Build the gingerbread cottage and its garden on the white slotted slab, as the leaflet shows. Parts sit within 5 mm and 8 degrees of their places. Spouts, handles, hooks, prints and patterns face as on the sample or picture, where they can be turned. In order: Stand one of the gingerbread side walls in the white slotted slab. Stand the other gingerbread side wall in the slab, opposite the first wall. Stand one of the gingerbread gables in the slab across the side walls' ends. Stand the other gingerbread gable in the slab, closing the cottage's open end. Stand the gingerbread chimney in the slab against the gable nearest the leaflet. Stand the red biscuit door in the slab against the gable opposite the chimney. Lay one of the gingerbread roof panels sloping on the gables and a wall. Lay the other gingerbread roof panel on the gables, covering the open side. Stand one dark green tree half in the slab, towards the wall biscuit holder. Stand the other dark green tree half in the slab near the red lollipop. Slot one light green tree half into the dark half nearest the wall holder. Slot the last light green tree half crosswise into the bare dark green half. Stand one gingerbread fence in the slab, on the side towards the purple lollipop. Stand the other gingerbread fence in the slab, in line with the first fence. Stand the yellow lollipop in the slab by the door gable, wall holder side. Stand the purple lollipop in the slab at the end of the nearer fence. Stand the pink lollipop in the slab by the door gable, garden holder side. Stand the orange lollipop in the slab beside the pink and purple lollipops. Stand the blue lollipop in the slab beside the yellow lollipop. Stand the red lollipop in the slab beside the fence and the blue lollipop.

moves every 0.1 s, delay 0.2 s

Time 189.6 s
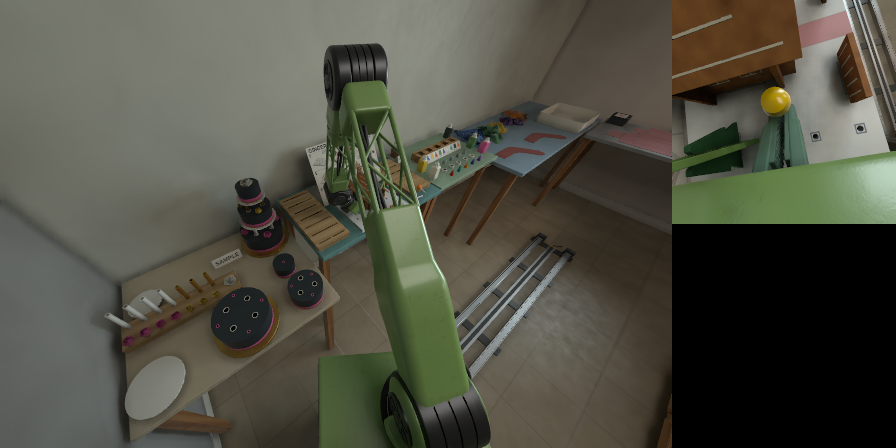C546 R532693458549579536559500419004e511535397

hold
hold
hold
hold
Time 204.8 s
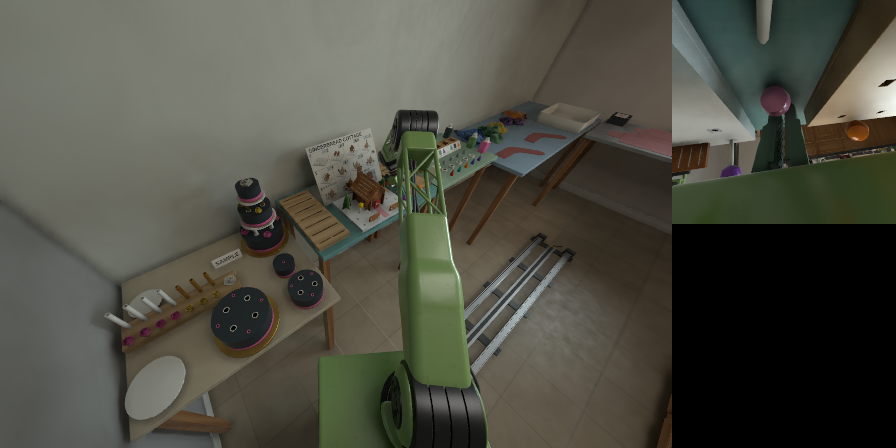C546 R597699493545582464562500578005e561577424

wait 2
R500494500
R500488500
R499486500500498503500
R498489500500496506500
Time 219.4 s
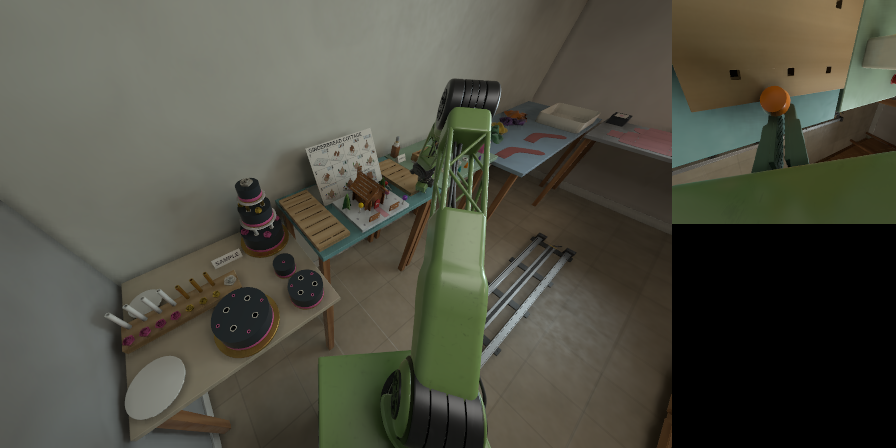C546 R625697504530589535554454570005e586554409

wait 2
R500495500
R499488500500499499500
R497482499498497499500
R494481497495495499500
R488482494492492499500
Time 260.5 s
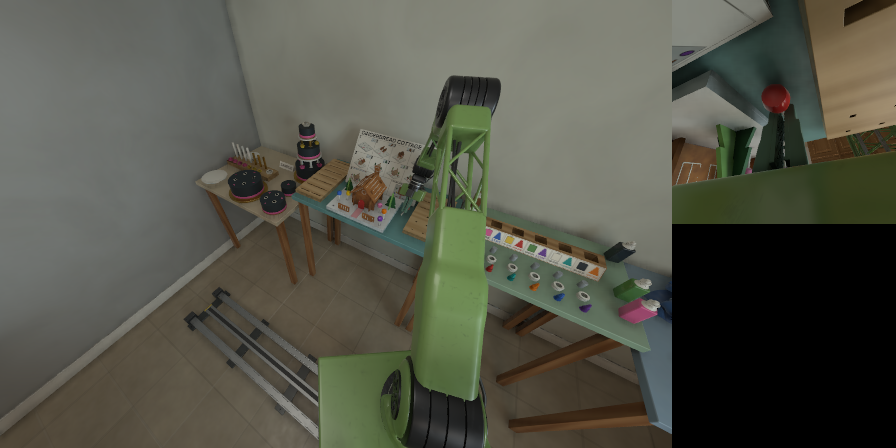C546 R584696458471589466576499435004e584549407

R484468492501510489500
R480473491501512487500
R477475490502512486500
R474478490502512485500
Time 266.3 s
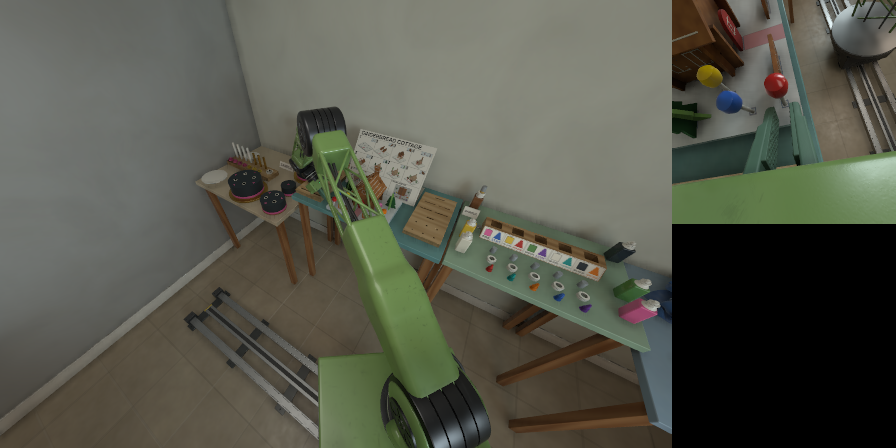C546 R495688472560570462447500415016e490572412

R503483502499486508500
R506483499498485509500
R508486499498484509500
R510487498498484509500
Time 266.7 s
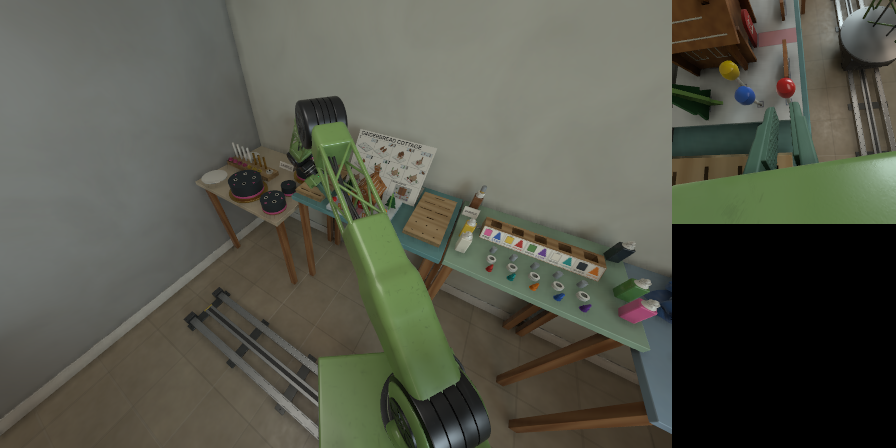C546 R495680473559576471464493407016e491561407

R510485497498484510500
R511486497498484510500
R512487496498484510540
R511487496498484509540
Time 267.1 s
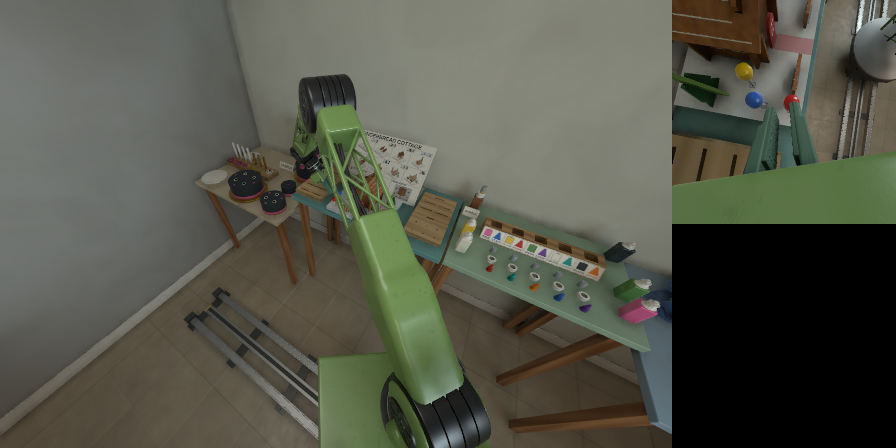C546 R499674472553583483489486402016e496547401

R511487496498484509540
R512487495498484510540
R514487494498484510540
R513487494498484510540
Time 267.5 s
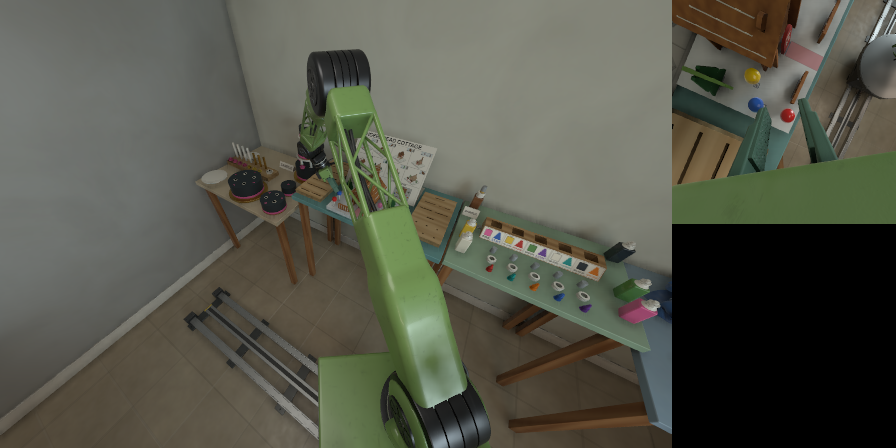C546 R504669470544590492516484403050e504534395

R512487494498484509540
R514487493498484509500
R514486493498484510500
R515486493498484510500
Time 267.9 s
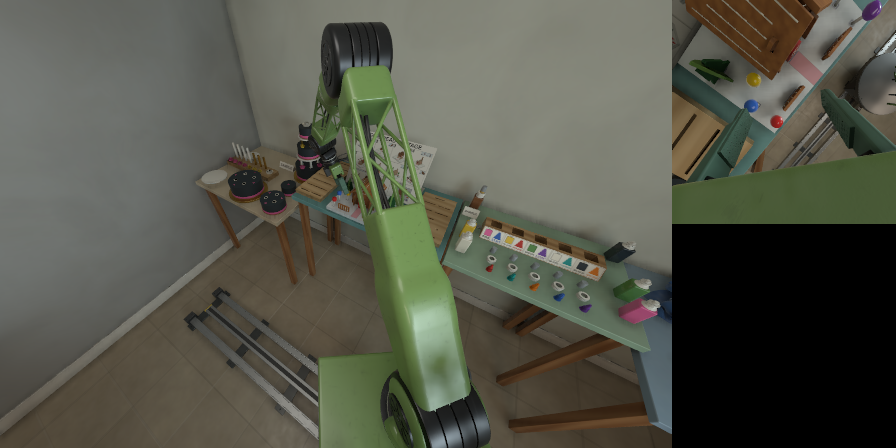C546 R510663468532595498541485410104e512524388

R515485493498484509500
R514483493498484509500
R513482493497484510500
R514481492497484510500
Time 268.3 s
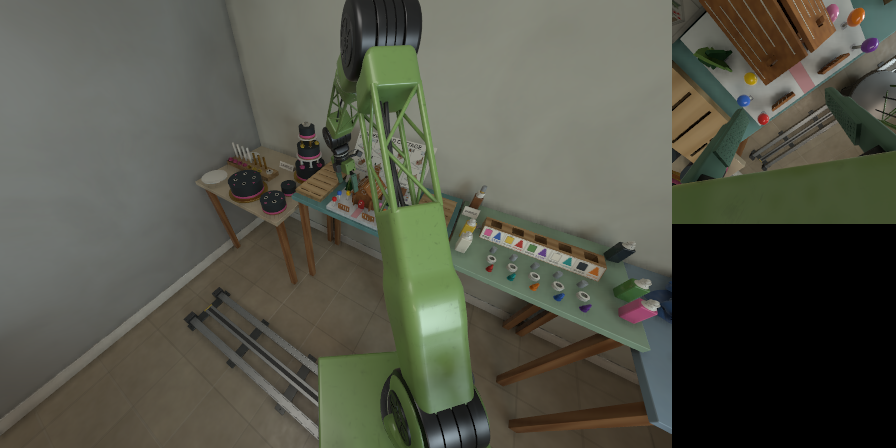C546 R516657465518598502563490423104e522515382

R514482492498484509500
R514482492498486508500
R513483492498488507500
R512486493499492504500
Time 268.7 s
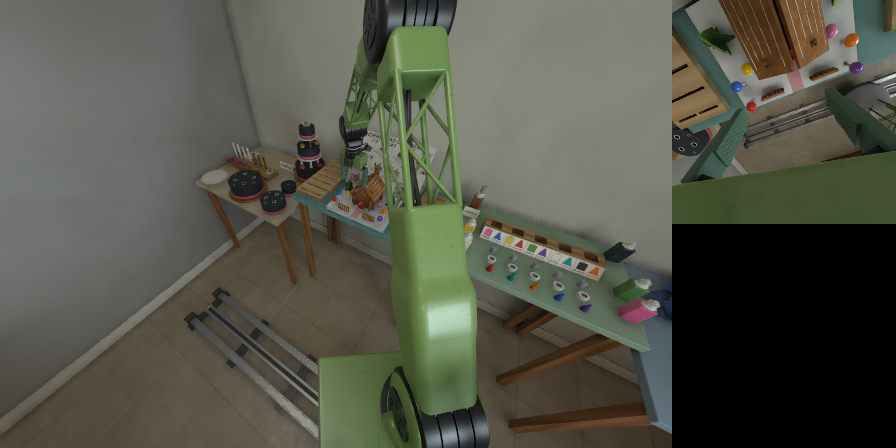C546 R522649461504600501580497440104e531508376

R509490494499497502500
R505496497
R503499499500500500500
hold
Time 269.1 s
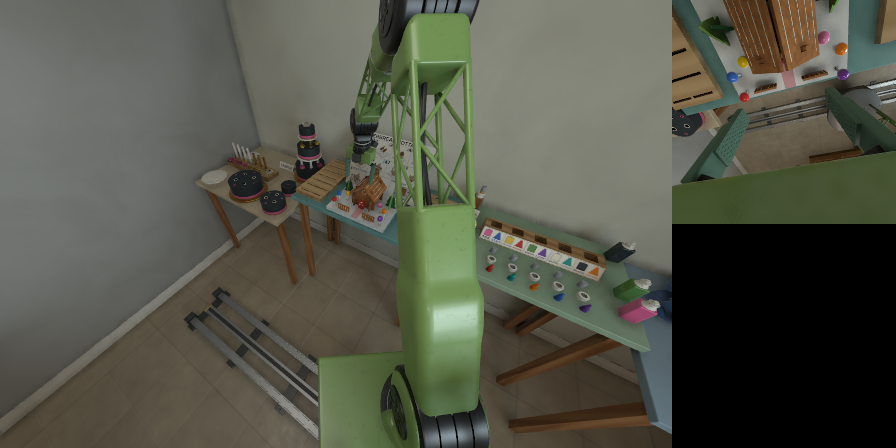C546 R526644459500600500584500446104e535505373

hold
hold
hold
hold
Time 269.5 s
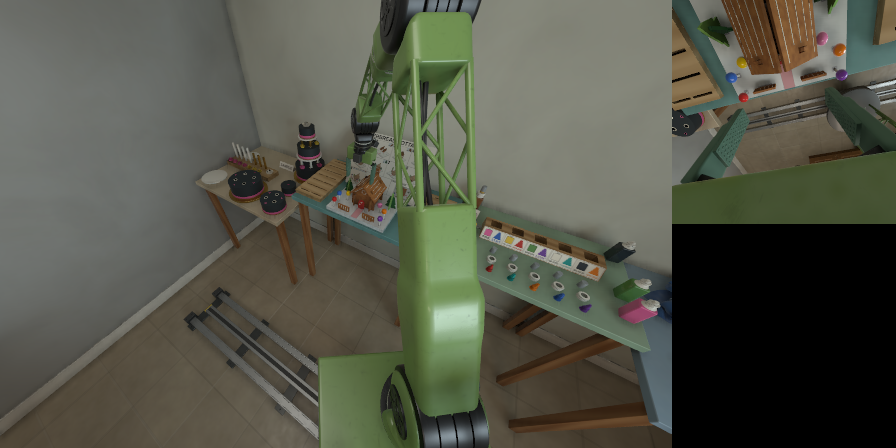C546 R526644459500600500584500446104e536504373

hold
hold
hold
hold
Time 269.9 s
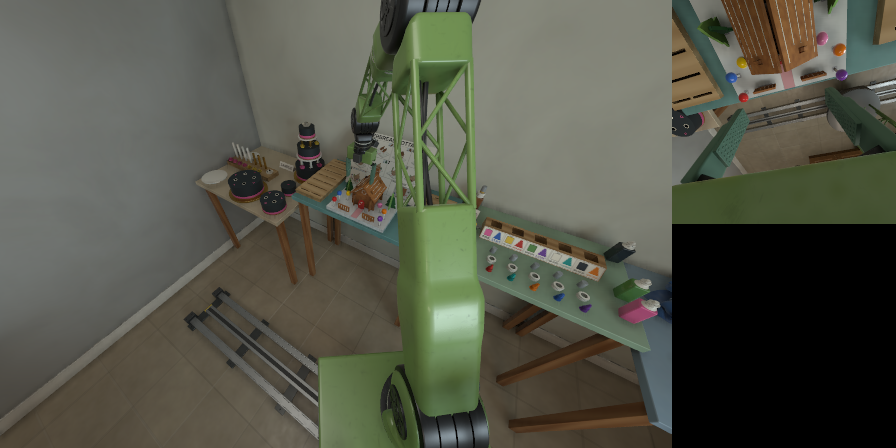C546 R526644459500600500584500446104e536504373

hold
hold
hold
hold
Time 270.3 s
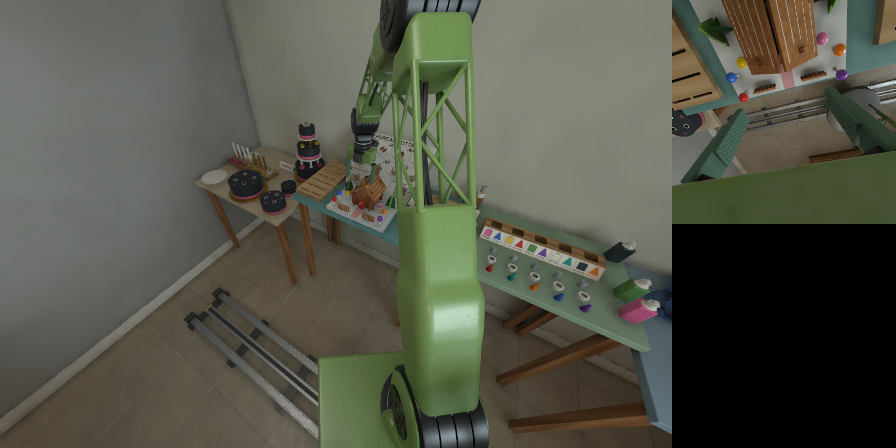C546 R526644459500600500584500446104e536504373

done
